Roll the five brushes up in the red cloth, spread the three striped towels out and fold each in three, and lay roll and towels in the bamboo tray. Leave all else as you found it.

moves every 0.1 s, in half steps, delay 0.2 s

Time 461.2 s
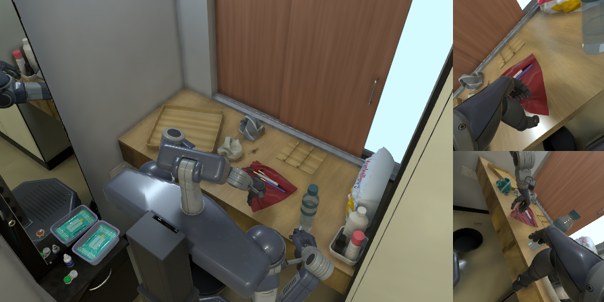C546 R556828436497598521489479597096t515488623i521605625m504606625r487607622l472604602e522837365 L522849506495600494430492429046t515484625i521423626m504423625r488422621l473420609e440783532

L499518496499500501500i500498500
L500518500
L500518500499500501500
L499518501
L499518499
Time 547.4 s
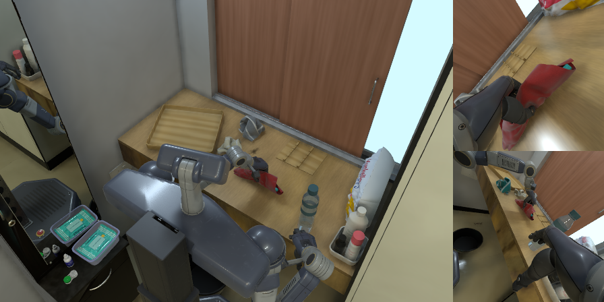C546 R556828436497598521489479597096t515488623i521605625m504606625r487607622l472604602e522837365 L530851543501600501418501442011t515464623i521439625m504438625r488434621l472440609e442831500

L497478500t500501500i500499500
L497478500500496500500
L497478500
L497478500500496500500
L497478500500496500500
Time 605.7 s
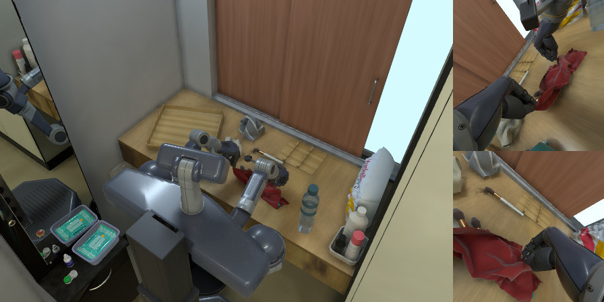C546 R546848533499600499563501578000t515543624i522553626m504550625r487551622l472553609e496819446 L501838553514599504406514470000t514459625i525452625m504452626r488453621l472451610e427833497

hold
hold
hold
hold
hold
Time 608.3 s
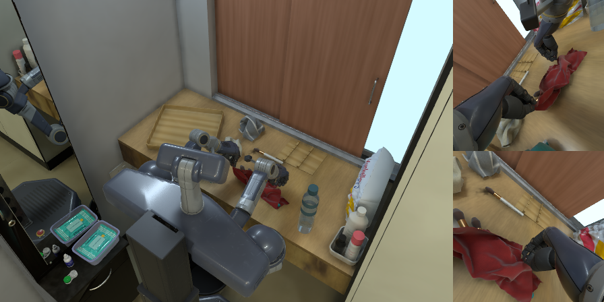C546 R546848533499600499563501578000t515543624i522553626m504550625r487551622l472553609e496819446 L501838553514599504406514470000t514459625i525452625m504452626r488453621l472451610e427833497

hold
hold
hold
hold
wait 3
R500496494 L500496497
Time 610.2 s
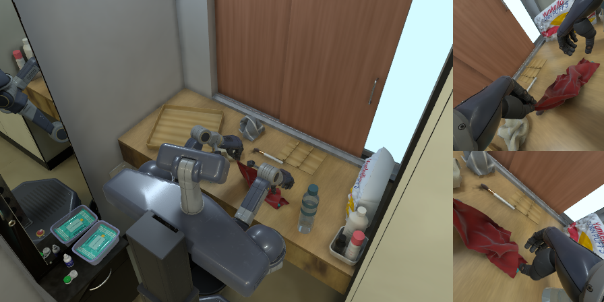C546 R548838515500600500563500578038t515520625i521573626m504573625r488573622l473573610e494825438 L506827554520598508409522464000t514459625i525452625m504452626r488453621l472451610e429831500

R506490456e495508486 L516472499502496493500
R503494473 L515472502505496493500
L515472502505498493500
L517472501502498493500
R501498499 L516472499502496493500
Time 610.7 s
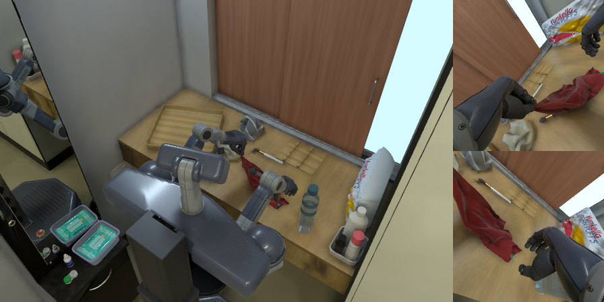C546 R550836506500600500563500578040t514520625i521574626m504574625r488575621l472576609e493827435 L510820555526596512412529462000t514459625i525452625m504452626r488453621l472451610e431829503

L516474499505496493500
L516472499505496493500
L516472499505496493500
L516474499505496493500
R500500497 L516476499503496494500
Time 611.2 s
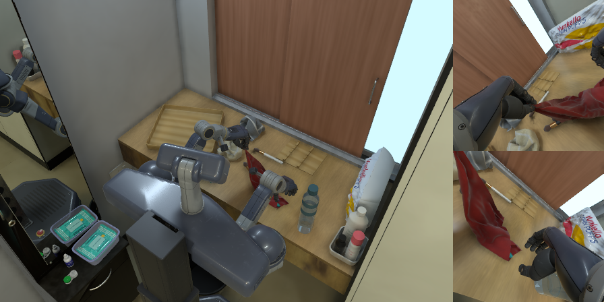C546 R550836506500600500563500578040t514520625i521574626m504574625r488575621l472576609e493827435 L514813556531594515415534460000t514459625i525452625m504452626r488453621l472451610e433827505

L514476498503496494500
L514476498503496492500
L514476498503498492500
L516476499505498493500
L516476499505496493500
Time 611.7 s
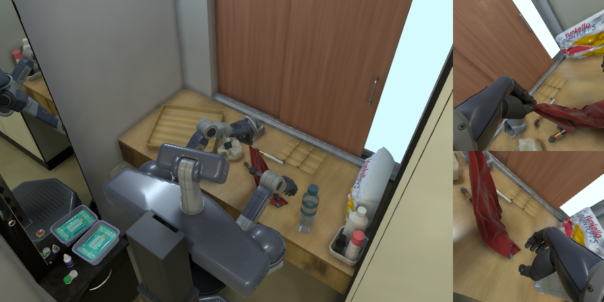C546 R550836506500600500563500578040t514520625i521574626m504574625r488575621l472576609e493827435 L519806557537591519419542458000t514459625i525452625m504452625r488453621l472451610e435826507

L514478498503496494500
L514478498503496494500
L509484498
hold
hold
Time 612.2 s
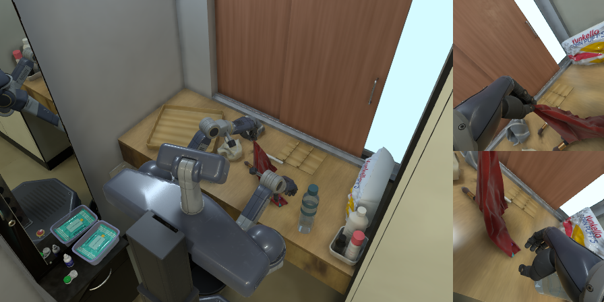C546 R550836506500600500563500578040t514520625i521574626m504574625r488575621l472576609e493827435 L523801558541588523423547457000t514459625i525452625m504452625r488453621l472451610e438825508

hold
hold
hold
hold
hold
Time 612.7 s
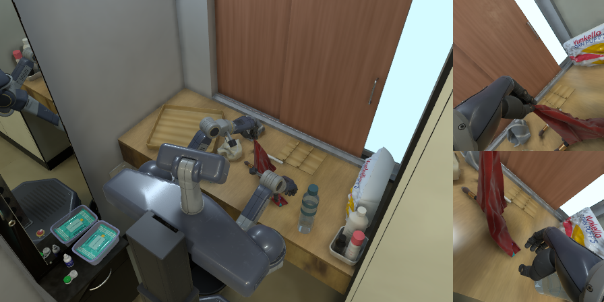C546 R550836506500600500563500578040t514520625i521574626m504574625r488575621l472576609e493827435 L523800558541588523423547457000t514459625i525452625m504452625r488453621l472451610e438825508

hold
hold
hold
hold
hold
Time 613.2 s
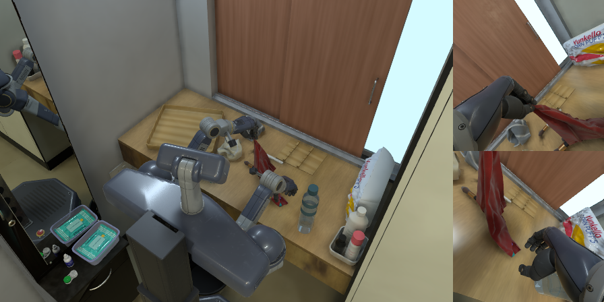C546 R550836506500600500563500578040t514520625i521574626m504574625r488575621l472576609e493827435 L523800557541588523423547457000t514459625i525452625m504452625r488453621l472451610e438825508

hold
L512490495503500497500
L524482494503498494500e507492507
L529478493505498493500e509492510
L526478493505498493500
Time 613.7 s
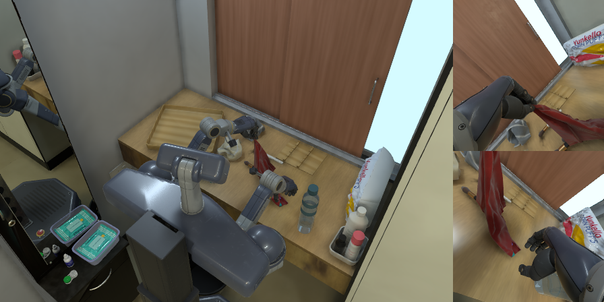C546 R550836506500600500563500578040t514520625i521574626m504574625r488575621l472576609e493827435 L525799557543587524424549457000t514459625i525452625m504452625r488453621l472451610e439824509

L526478493505498493500
L527478491505498493500
L527480491503498494500
L527478491505498493500
L526478493505498493500
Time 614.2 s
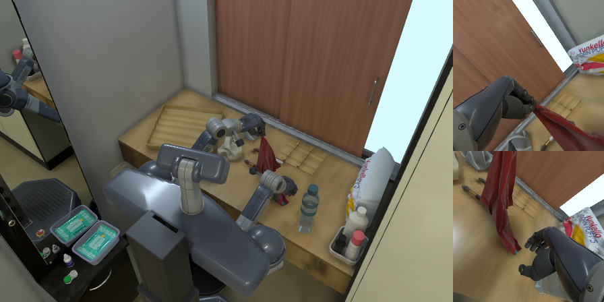C546 R550836506500600500563500578040t514520625i521574626m504574625r488575621l472576609e493827435 L532794556547584528428554457000t514459625i525452625m504452625r488453621l472451610e442823511

L526478493505498493500
L524476494505498493500
L523478493505498493500
L523478493505498493500
L523476493505498493500
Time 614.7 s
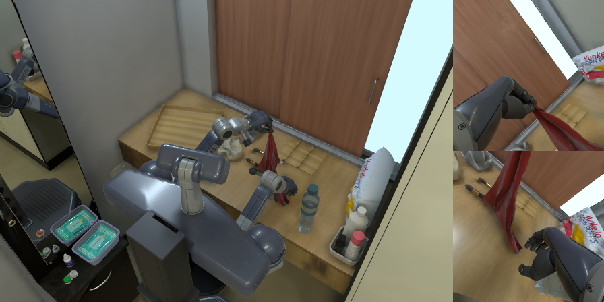C546 R550836506500600500563500578040t514520625i521574626m504574625r488575621l472576609e493827435 L540787555552580532432561458000t514459625i525452625m504452625r488453621l472451610e447820512

L522476494503498494500
L522476491503498494500
L520476493505498493500
L519476494505498493500
L517476495505498493500
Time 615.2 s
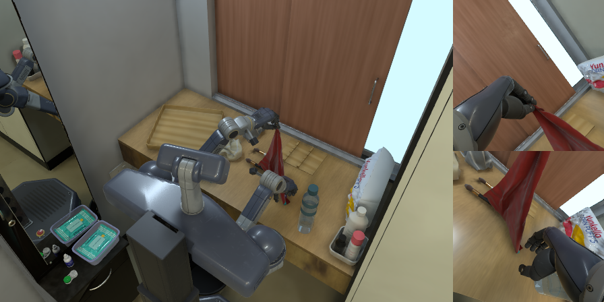C546 R550836506500600500563500578040t514520625i521574626m504574625r488575621l472576609e493827435 L546781554555575535437566459000t514459625i525452625m504452625r488453621l472451610e452818513

L516476494505498493500
L512476495503498494500
L507476496504498496500
L503476494504498496500
L500476494503498494500
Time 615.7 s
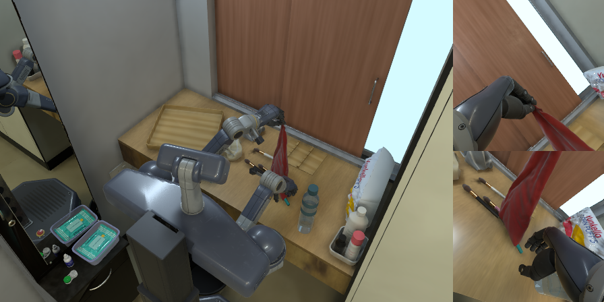C546 R550836506500600500563500578040t514520625i521574626m504574625r488575621l472576609e493827435 L550774554559571539441571460000t514459625i525452625m504452625r488453621l472451610e456816514

L499474496503498494500
L500474497503498494500
L500474497504498496500
L499474496504498496500
L496476496503500494500
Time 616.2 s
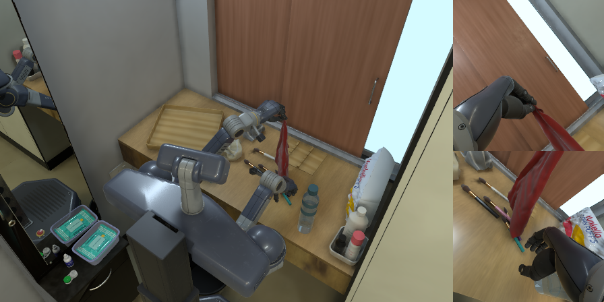C546 R550836506500600500563500578040t514520625i521574626m504574625r488575621l472576609e493827435 L551769554561567542445574461000t514459625i525452625m504452625r488453621l472451610e457815514

L494476497503500494500
L492476497504498496500
L489478497504498496500e495492507
L486478496502498496500
L485478498502498496500
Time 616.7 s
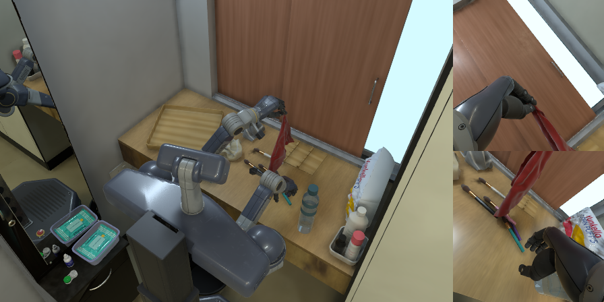C546 R550836506500600500563500578040t514520625i521574626m504574625r488575621l472576609e493827435 L549761553563563545449578464000t514459625i525452625m504452625r488453621l472451610e458813516

L485480498504498496500
L483480496504498496500
L483480496503498494500
L483480496503498494500
L483480499504498496500
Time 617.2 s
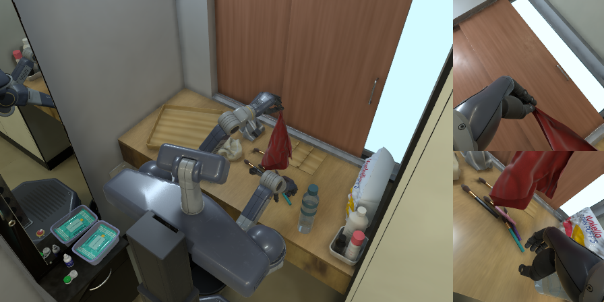C546 R550836506500600500563500578040t514520625i521574626m504574625r488575621l472576609e493827435 L545756554565559548453581465000t514459625i525452625m504452625r488453621l472451610e456812516

L485480498503498497500
L492486497
L497494497
hold
L500500497501500499500
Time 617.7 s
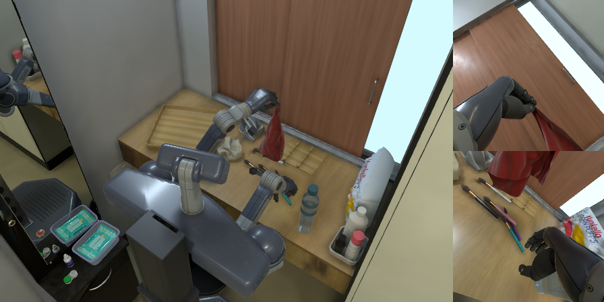C546 R550836506500600500563500578040t514520625i521574626m504574625r488575621l472576609e493827435 L542751554566556550456583466000t514459625i525452625m504452625r488453621l472451610e456811517

hold
hold
hold
hold
hold
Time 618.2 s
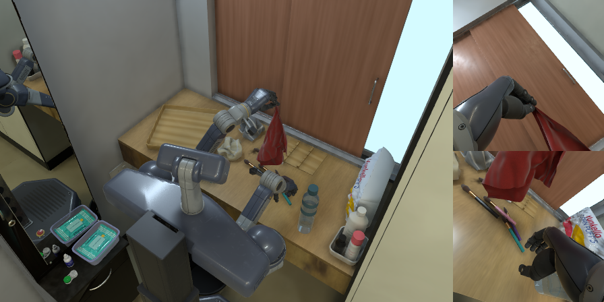C546 R550836506500600500563500578040t514520625i521574626m504574625r488575621l472576609e493827435 L542752554566555551456583466000t514459625i525452625m504452625r488453621l472451610e456812517

hold
hold
hold
hold
hold
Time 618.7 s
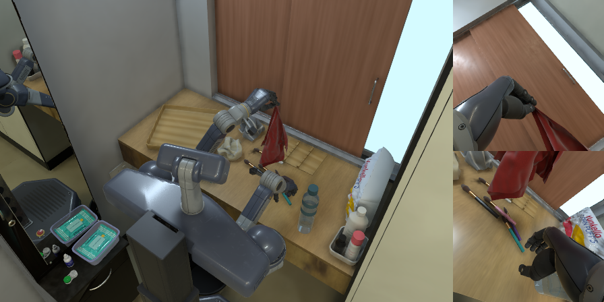C546 R550836506500600500563500578040t514520625i521574626m504574625r488575621l472576609e493827435 L542752554566555551456583466000t514459625i525452625m504452625r488453621l472451610e456812517

hold
hold
hold
hold
hold
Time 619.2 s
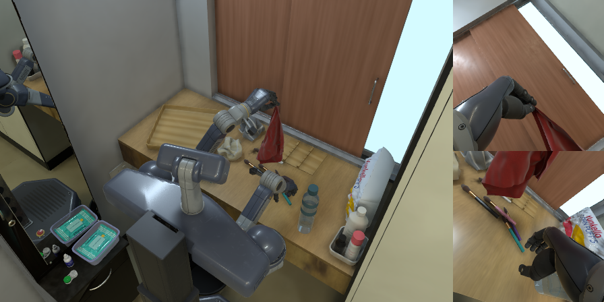C546 R550836506500600500563500578040t514520625i521574626m504574625r488575621l472576609e493827435 L542752554566555551456583466000t514459625i525452625m504452625r488453621l472451610e456812517

hold
hold
hold
hold
hold
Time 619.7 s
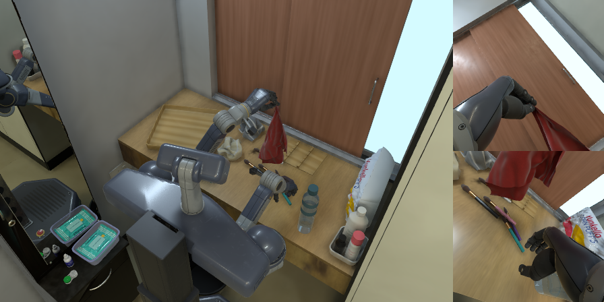C546 R550836506500600500563500578040t514520625i521574626m504574625r488575621l472576609e493827435 L542752554566555551456583466000t514459625i525452625m504452625r488453621l472451610e456812517

hold
hold
hold
hold
hold
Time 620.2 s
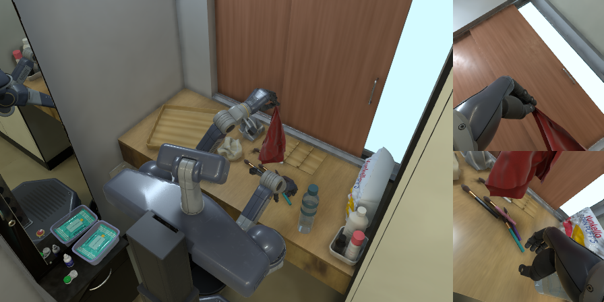C546 R550836506500600500563500578040t514520625i521574626m504574625r488575621l472576609e493827435 L542752554566555551456583466000t514459625i525452625m504452625r488453621l472451610e456812517

hold
hold
hold
hold
hold
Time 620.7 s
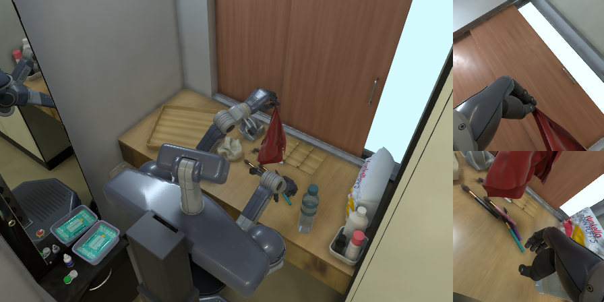C546 R550836506500600500563500578040t514520625i521574626m504574625r488575621l472576609e493827435 L542752554566555551456583466000t514459625i525452625m504452625r488453621l472451610e456812517

hold
hold
hold
hold
hold
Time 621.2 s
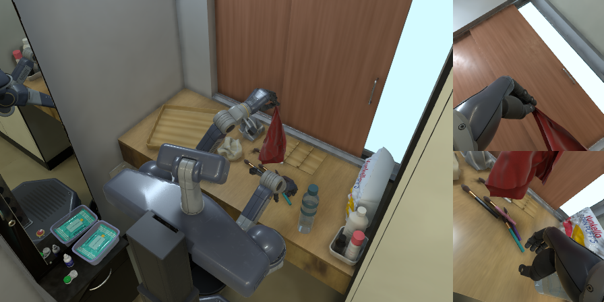C546 R550836506500600500563500578040t514520625i521574626m504574625r488575621l472576609e493827435 L542752554566555551456583466000t514459625i525452625m504452625r488453621l472451610e456812517

hold
hold
hold
hold
hold
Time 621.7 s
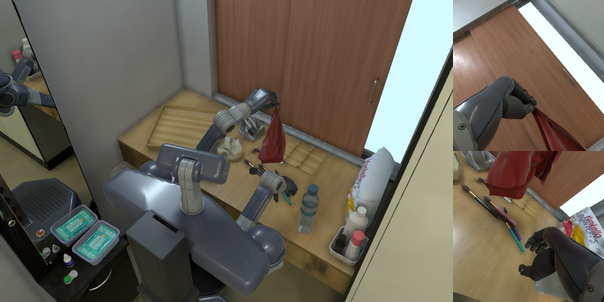C546 R550836506500600500563500578040t514520625i521574626m504574625r488575621l472576609e493827435 L542752554566555551456583466000t514459625i525452625m504452625r488453621l472451610e456812517

hold
hold
hold
hold
L483496499
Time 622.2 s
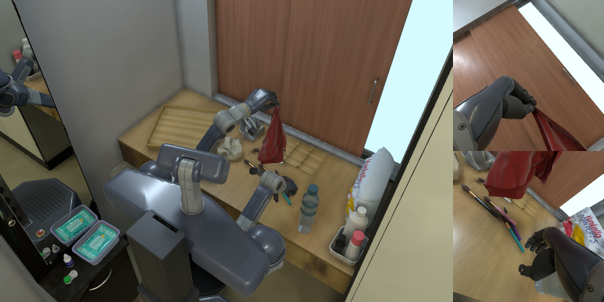C546 R550836506500600500563500578040t514520625i521574626m504574625r488575621l472576609e493827435 L542752554566555551456583466000t514459625i525452625m504452625r488453621l472451610e456812517

L464494502
L459494505
L460494504
L460494504
L460494504
